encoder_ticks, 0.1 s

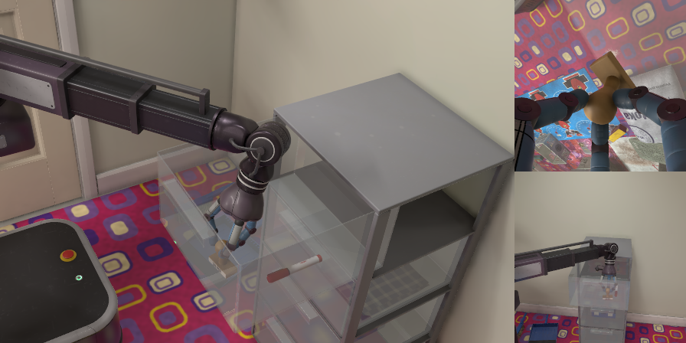R joints 52 130 130 -16 -102 6, 395 -553 110, -35 0 -94, 47 -86 -17, 26, tips 0 -21 146, 19 11 146, -18 10 145. Torso joints 526. Camera -43 -1296 1031, 43 64 -64, 86 -51 7
2640,130,130,1862,884,2115,26,0,-21,146,19,11,146,-18,10,145,526

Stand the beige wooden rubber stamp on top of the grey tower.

2639,131,131,1857,879,2115,11,0,-14,143,10,5,141,-10,6,141,554
